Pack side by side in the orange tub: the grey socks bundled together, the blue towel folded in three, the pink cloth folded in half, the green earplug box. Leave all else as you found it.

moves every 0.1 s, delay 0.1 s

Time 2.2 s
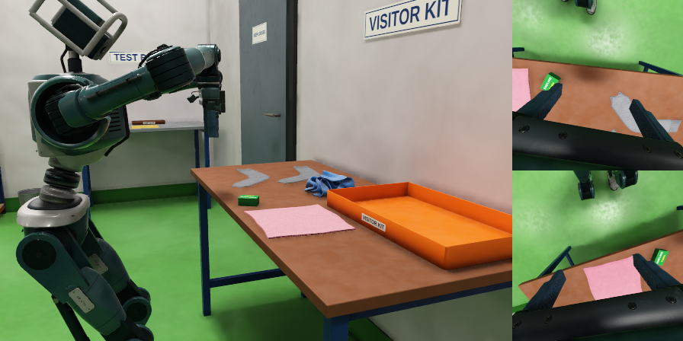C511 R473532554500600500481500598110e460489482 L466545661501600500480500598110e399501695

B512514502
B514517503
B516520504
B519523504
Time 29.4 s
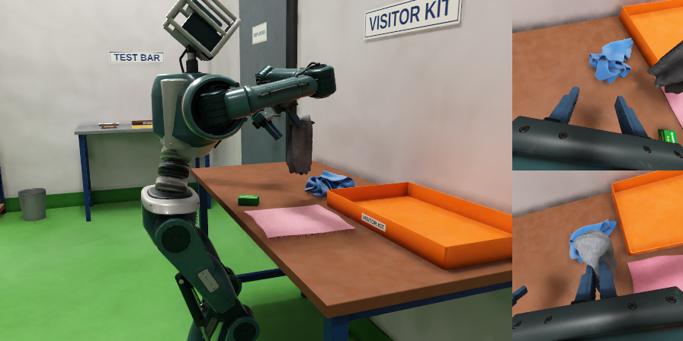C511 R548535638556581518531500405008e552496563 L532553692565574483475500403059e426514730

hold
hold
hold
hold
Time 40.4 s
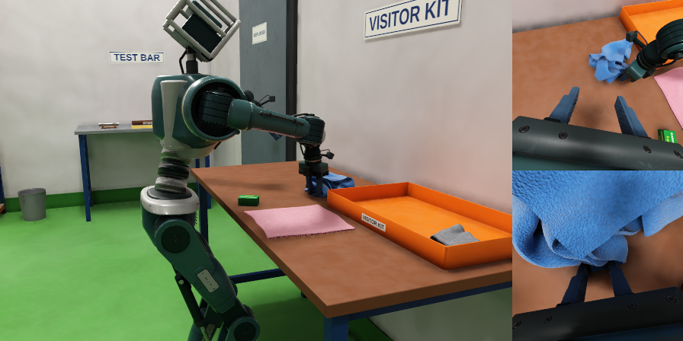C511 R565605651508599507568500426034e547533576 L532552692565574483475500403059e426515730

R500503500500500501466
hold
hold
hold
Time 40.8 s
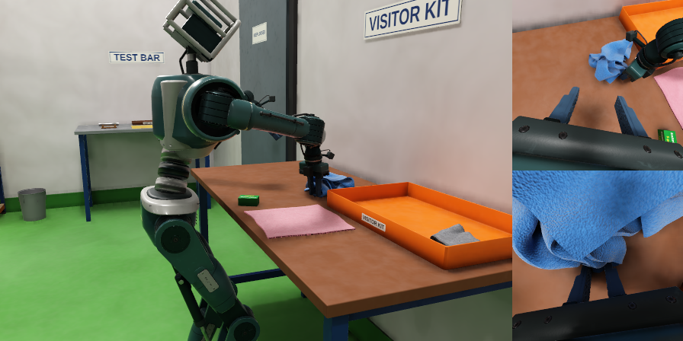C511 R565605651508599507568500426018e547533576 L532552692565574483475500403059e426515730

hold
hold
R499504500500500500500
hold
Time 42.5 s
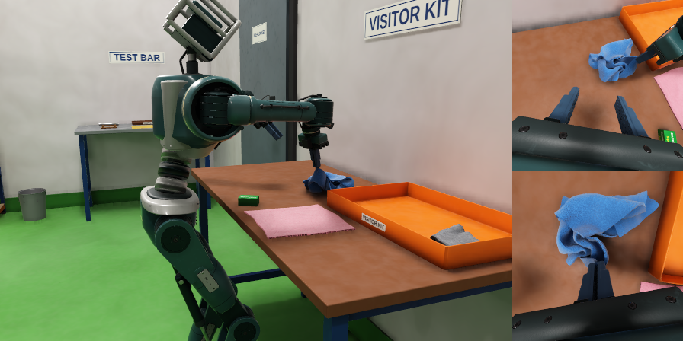C511 R567573651520597514561499420003e552516569 L532552692565574483475500403059e426515730

R511450512505504494500 L507502490
R511452513504503494500 L511502484499499498500
R512453514503502495500 L514503481499499497500
R512453515503502495500 L515504480499499497500
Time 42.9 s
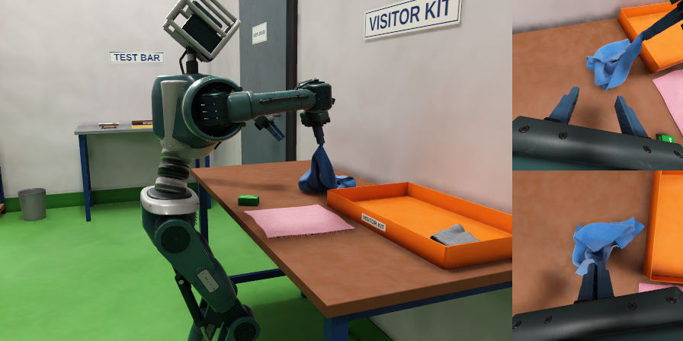C511 R571552656529594519556500417003e551506572 L535553688566573484476500403059e431517730

R512454515503502495500 L515504480499498497500
R511454514503502495500 L515504479
R511454514504502495500 L515503479500499497500
R511455514504502495500 L514503480500498497500
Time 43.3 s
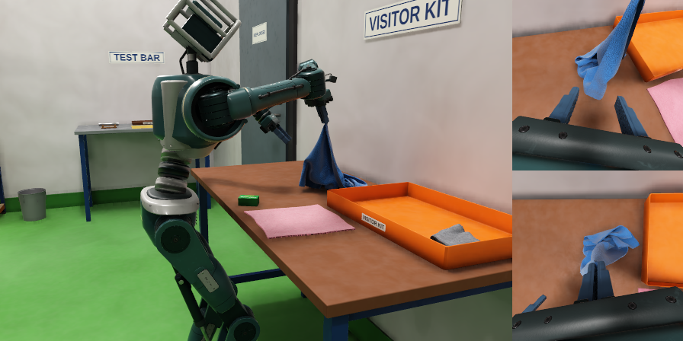C511 R576532662536591522553499415003e546496578 L541555679570570484478500402059e441522731

R510459513503502495500 L513503481499498497500
R508469510502501496500 L510503486
R506481506502501497500 L506502492
R503492503 L503501497
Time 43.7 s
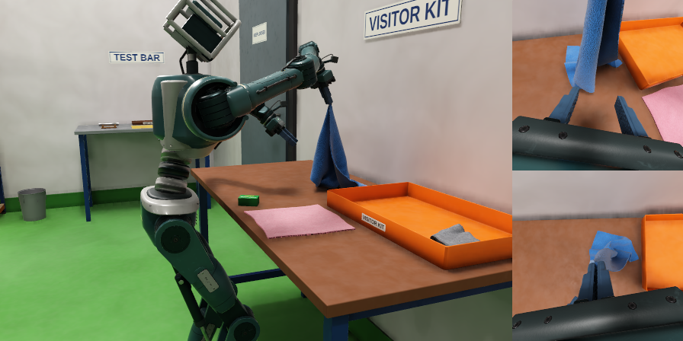C511 R580515667542587525552500414003e540488584 L547556671573567485480500402059e451527730

R501497501
hold
hold
hold
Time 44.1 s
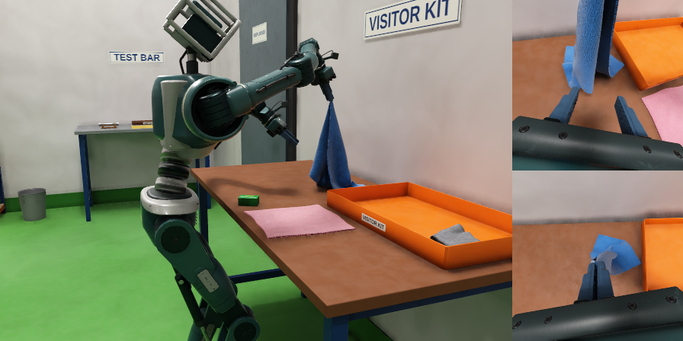C511 R581513668543586526551500414003e539488585 L547556671573567485480500402059e452527730

hold
hold
hold
hold
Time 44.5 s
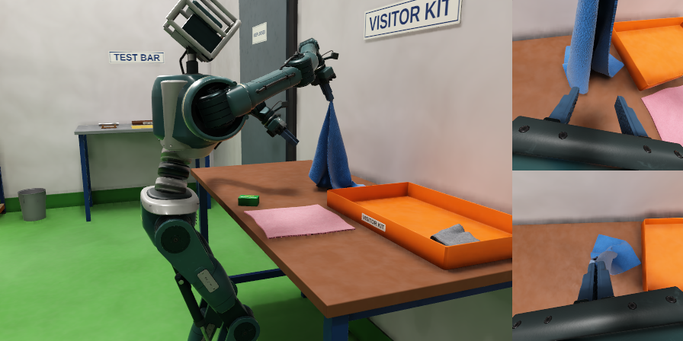C511 R581513668543586526551500414003e539488585 L547556671573567485480500402059e452527730

hold
hold
hold
hold
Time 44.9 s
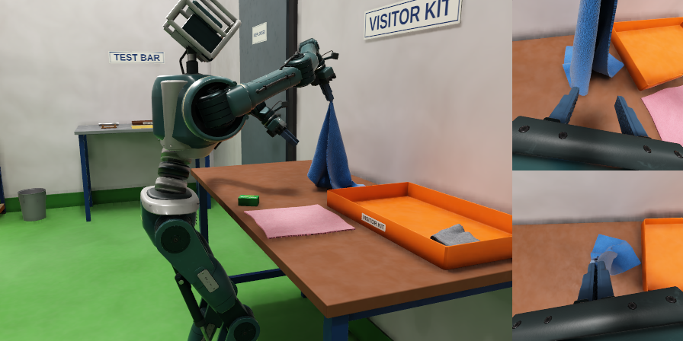C511 R581513668543586526551500414003e539488585 L547556671573567485480500402059e452527730

hold
hold
hold
hold
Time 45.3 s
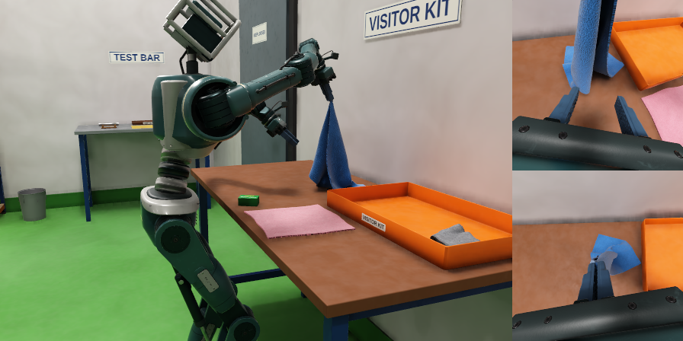C511 R581513668543586526551500414003e539488585 L547556671573567485480500402059e452527730

hold
hold
hold
hold
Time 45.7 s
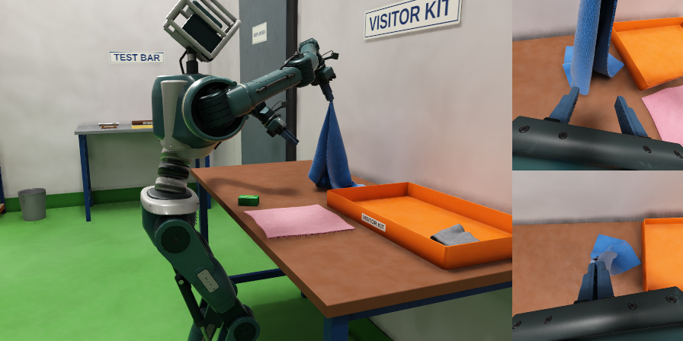C511 R581513668543586526551500414003e539488585 L547556671573567485480500402059e452527730

hold
hold
hold
R500499500498496499500
R500499500496492498500
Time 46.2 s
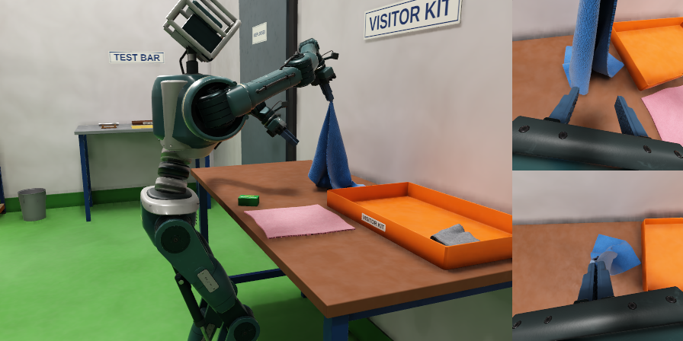C511 R581513668543587526553499415003e539488585 L547556671573567485480500402059e452527730

R500498500493484496500
R500498500490477493500
R500497500488473492500
R500497500487471492500
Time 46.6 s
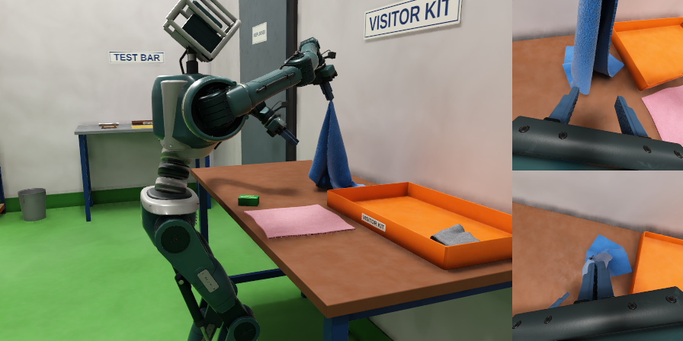C511 R581512668542587527571486431003e539487585 L547556671573567485480500402059e452527730

R500496500487470492500
R500496500487470491500
R500496500488470491500
R500497500488470491500
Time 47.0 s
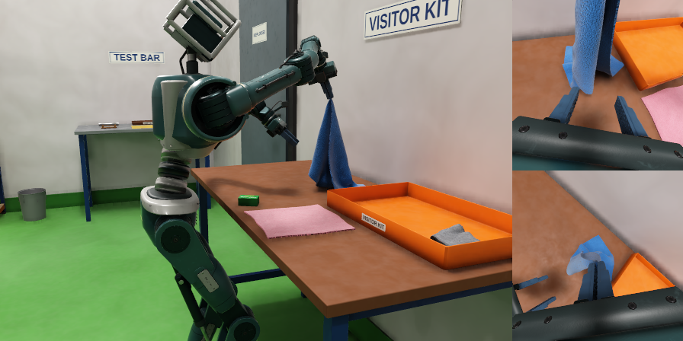C511 R581511668541587528590467472003e539486585 L547556671573567485480500402059e452527730

R500497500488470491500
R500497500488470490500
R500497500488470490500
R500497500488471490500
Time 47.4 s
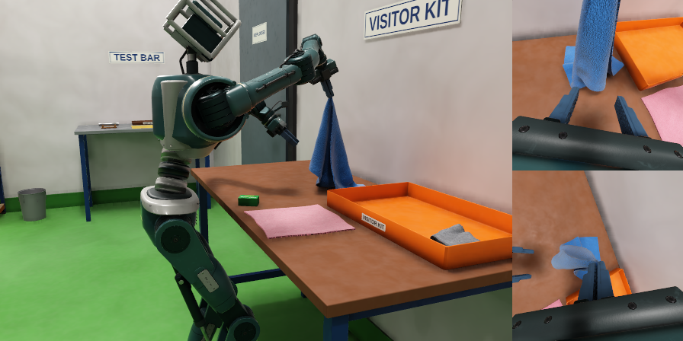C511 R581509668539587531587454518003e539486584 L547556671573567485480500402059e452527730

R500496500488471491500
R500497500488470490500
R500497500488470490500
R500497499488470490500
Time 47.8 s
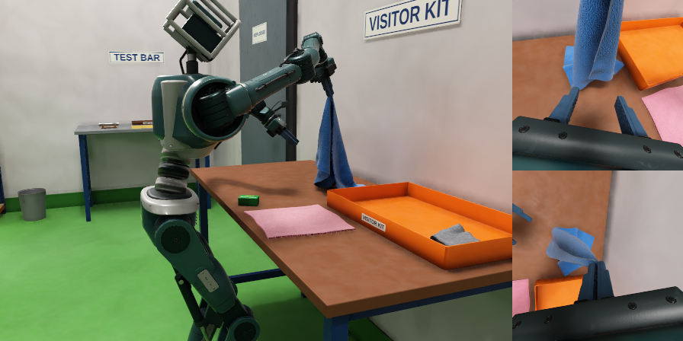C511 R581508668538587532563450560003e539485584 L547556671573567485480500402059e452527730

R500497500488470490500
R500497500489470489500
R500496500489470489500
R500496500489470489500
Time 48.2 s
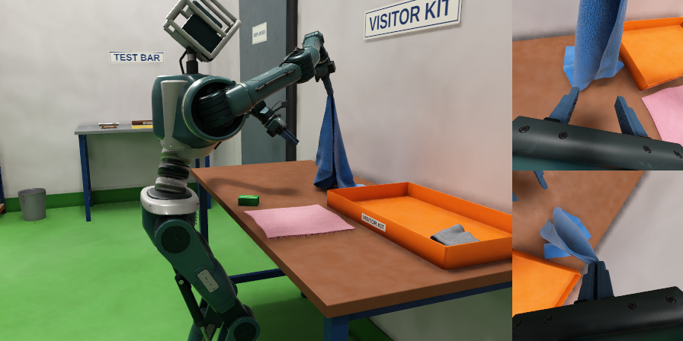C511 R581507668537587533524457587003e539485583 L547556671573567485480500402059e452527730

R500497500489471490500
R499497501490474491500
R499498500493480493500
R500498500496487495500
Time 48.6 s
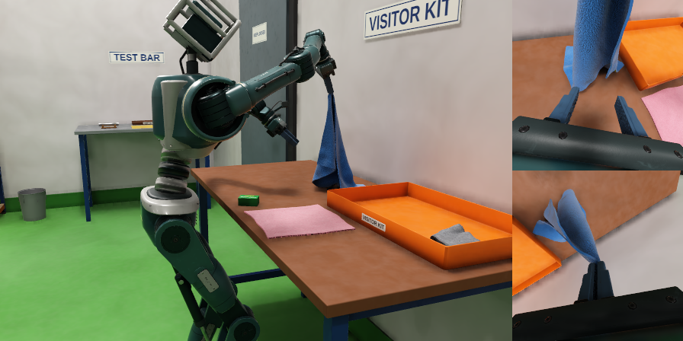C511 R581506668535587535482470594003e539484583 L547556671573567485480500402059e452527730

R501499500498494497500
hold
hold
hold
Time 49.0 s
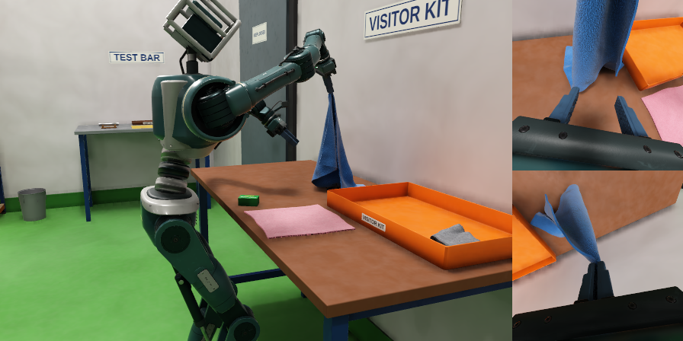C511 R581505668535587535474473593003e539484583 L547556671573567485480500402059e452527730

hold
hold
hold
hold
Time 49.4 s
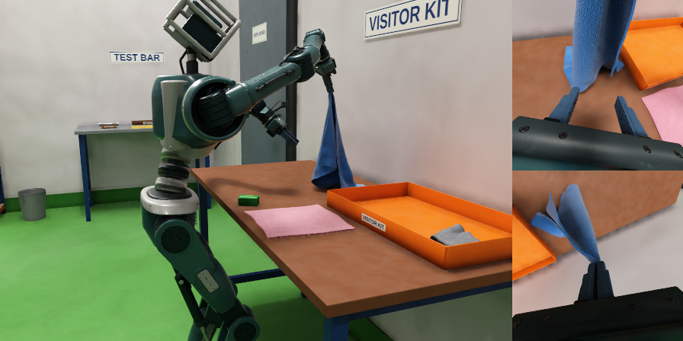C511 R581505668535587535474473593003e539484583 L547556671573567485480500402059e452527730

hold
hold
hold
hold
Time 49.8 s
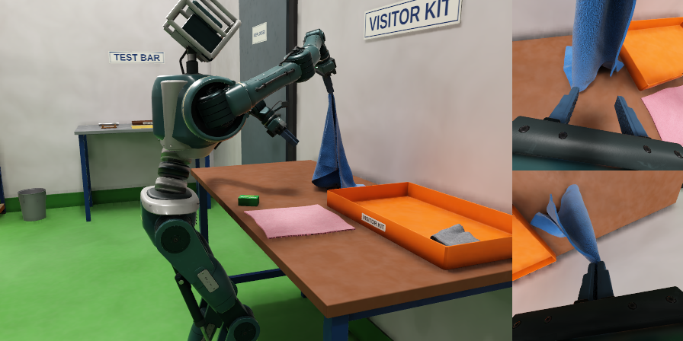C511 R581505668535587535474473593003e539484583 L547556671573567485480500402059e452527730

hold
hold
hold
hold
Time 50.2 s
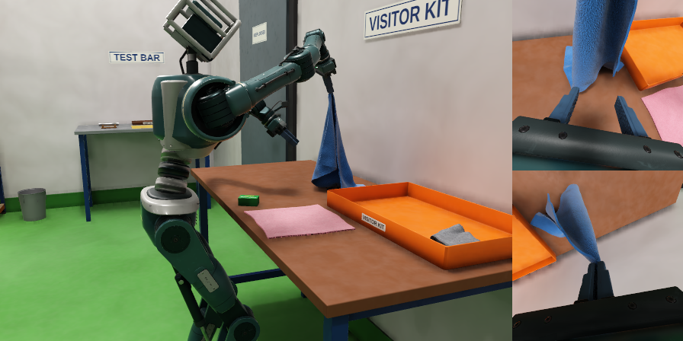C511 R581505668535587535474473593003e539484583 L547556671573567485480500402059e452527730

hold
L504501496500500499500
L510504491500499499495
L518508484500498499500e528510493
R500500499500499500500 L526511479500497499495
L530513476500497498500
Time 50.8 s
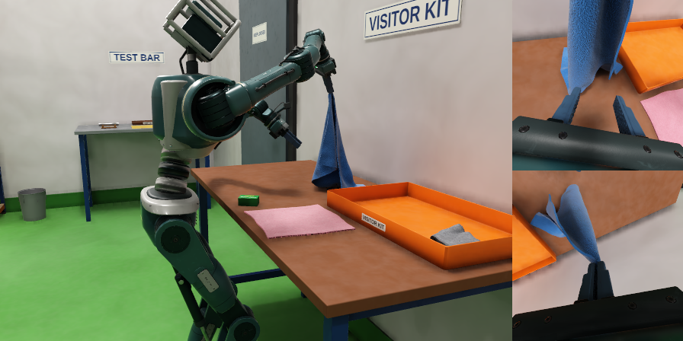C511 R581505668535587535474473593003e539484583 L553558666574566487482500402050e463531727

R500500500 L530516477
L528516482499499499500
L526516487499499499496
L523516492500499499500
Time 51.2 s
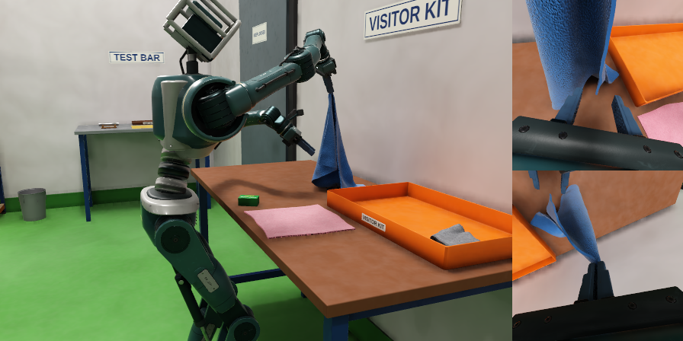C511 R581505668535587535473473593003e539484583 L564564658575565488484500401049e474537721

L519515495
L513511498
L508507499
hold
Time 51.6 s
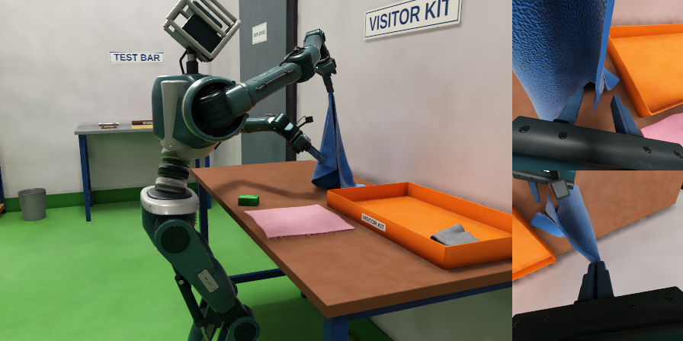C511 R581505668535587535473473593003e539484583 L572570655576565489485500401045e479541716

L501501500
hold
L500500500500500500460
L500500500500500500460
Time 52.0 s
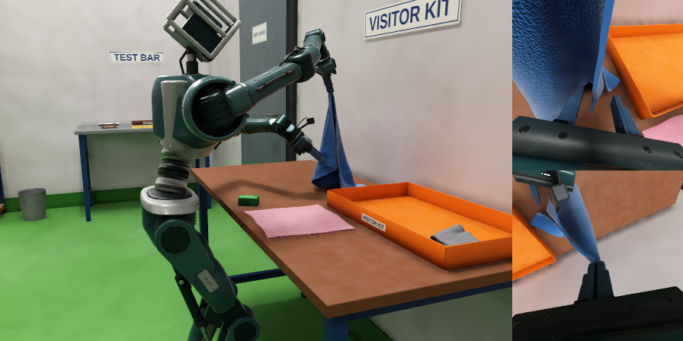C511 R581505668535587535473473593003e539484583 L573571655576564489485500401045e480542716

L500500500500500500461
hold
hold
hold
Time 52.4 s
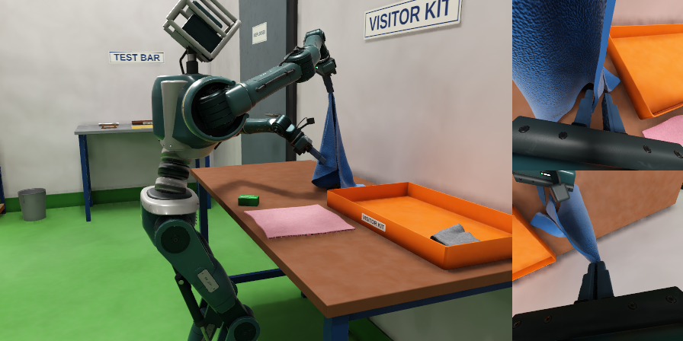C511 R581505668535587535473473593003e539484583 L573571655576564489485500401012e480542716

hold
hold
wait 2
R501497497501503501500 L499494505502501501500
R503494494502507502500 L497488511506503502500e499484507
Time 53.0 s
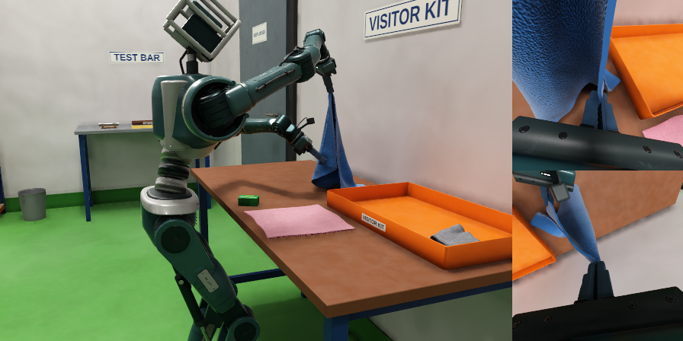C511 R581505668535587535473473593003e539484583 L573571655576564489485500401003e480542716

R506489488504513503500 L495477521511506504500
R508486483506518504500 L493469529515508506500
R510484480508521505500 L492463535517510507500
R510483479508523506500 L491461536518511507500
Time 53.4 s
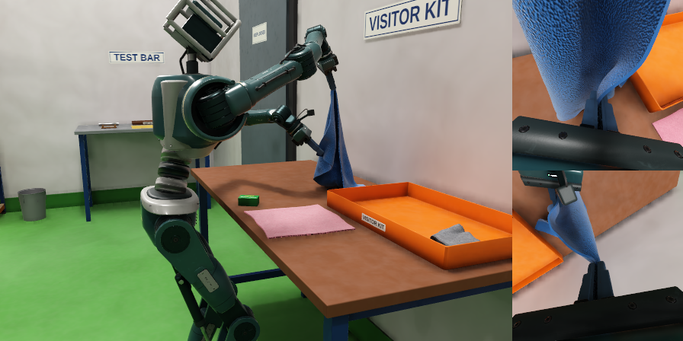C511 R583501664537586534491467594003e540482580 L571562663572570493478513403003e479532720

R511481480508523505500 L492459537518511508500
R510481481509522504500 L494458535518512507500
R510481484509521503500 L497456531517511505500
R510481487510519502500 L501453526517510503500
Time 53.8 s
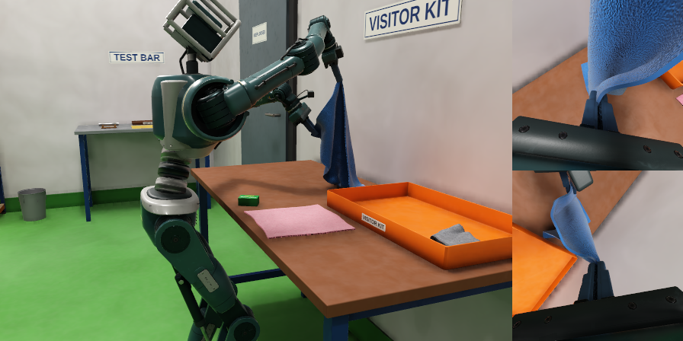C511 R587494655542585532524456587003e541478574 L568545678563577501460533415003e476519724

R509481491510517501500 L505450521516510501500
R509480493510516500500 L508448518516509500500
R509480494510515499500 L509447517516509499500e509472493
R509480494511514499500 L510447516516509499500e508470492
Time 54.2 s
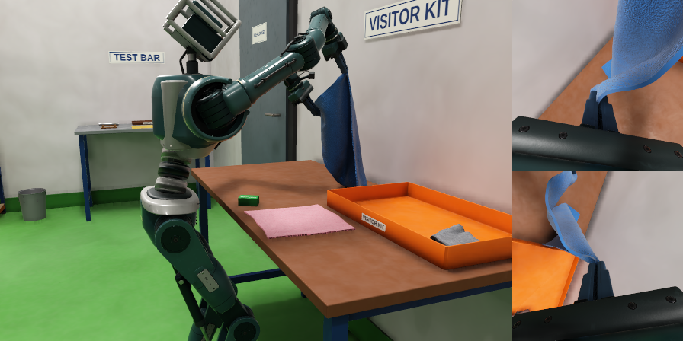C511 R591486651549581532545445571003e540475571 L569524688562578510448550431003e478509723

R509480494511514499500 L510447516516508499500e508472491
R509479494511514499500 L510446516516508499500e510475489
R509480495512514499500 L509447517516508499500e509475488
R509480495512513499500 L509446517516508500500
